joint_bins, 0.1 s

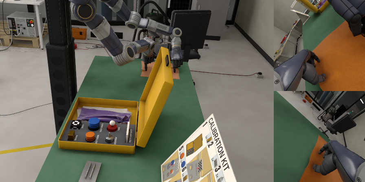R joints -24 41 -56 54 51 -46 -35, 366 248 16, 7 2 -100, -4 100 2, 26, tips 15 18 124, 15 74 126, 6 44 74, -10 40 66, -21 39 60. L joints 39 52 -63 37 86 -74 -105, 556 261 15, 11 -1 -99, -4 100 -1, 29, tips 15 -17 124, 15 -78 125, 7 -44 74, -10 -40 66, -22 -39 59. Torso joints 664. Base. Camera 424 -1389 771, -6 86 -50, 99 10 6

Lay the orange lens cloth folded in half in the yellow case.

128 128 128 128 128 128 128 54 128 128 128 128 128 128 128 128 128 128 128 128 128 128 128 127 128 128 127 128 128 127 74 128 128 128 128 128 128 128 128 128 128 128 128 128 128 128 128 128 128 128
